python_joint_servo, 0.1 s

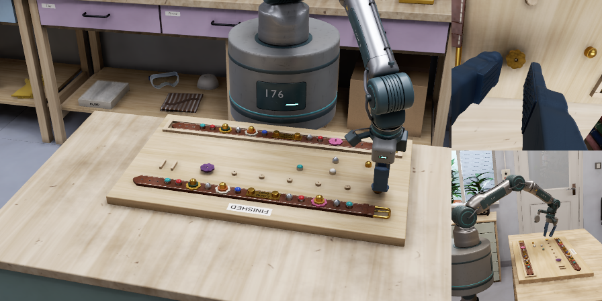R joints -20 62 64 8 69 -66, 627 248 69, -28 4 -96, -95 15 28, 27. Torso joints 264. Camera 1890 63 888, -85 -11 -51, -11 99 -3
arm.servo_j([-0.342, 1.074, 1.124, 0.145, 1.196, -1.144])
arm.gripper.move(0.027)
torso.move(0.264)

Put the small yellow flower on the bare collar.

arm.servo_j([-0.340, 1.074, 1.141, 0.146, 1.178, -1.148])
